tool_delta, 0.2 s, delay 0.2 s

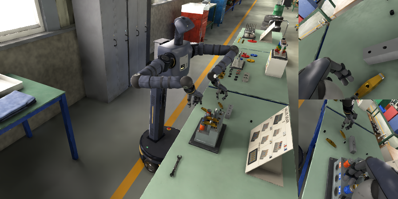R 295 735 1143, 0 100 0, 78 0 63, 26, tips 15 26 125, 24 68 125, 6 67 125, -10 41 66, -21 39 60. L 625 914 1527, 0 100 0, -100 0 3, 28, tips 15 -25 124, 24 -68 126, 6 -68 125, -10 -40 66, -22 -39 59. Base. Camera 1823, 1 53 85, 100 -3 0

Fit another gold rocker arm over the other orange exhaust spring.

R500500500500500500501t500500500i500500500m500500500r500500500l500500500 L499501510500500498499t500500500i501501500m500499500r500500500l500500499 B500500500
